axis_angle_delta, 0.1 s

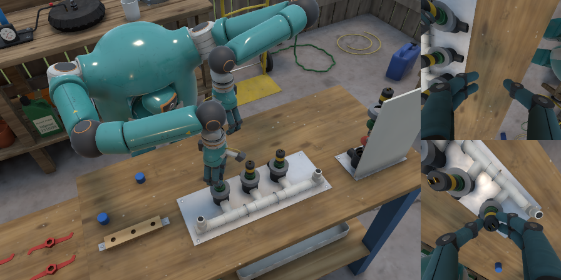R 485 93 975, 1 1 -100, 72 -69 0, 20, tips 0 -20 145, 12 16 146, -12 19 147. L 336 180 1013, -1 -1 -100, -97 -23 1, 42, tips 0 30 145, 12 -29 147, -12 -29 146. Base. Camera 1011 -71 1725, -65 19 -73, 37 93 -9

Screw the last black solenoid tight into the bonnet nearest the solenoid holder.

right position: -0.1 -0.2 1.3; rotation: -0.26 0.17 -0.95 0.4; gripper: 2.6; thumb: 0.0 -0.4 0.0; index: 0.0 0.7 0.0; middle: 0.0 0.6 0.0
left position: 0.0 0.0 0.0; gripper: 4.2; thumb: 0.0 0.0 0.0; index: 0.0 0.1 0.0; middle: 0.0 0.0 0.0
base: 0.0 0.0 0.0
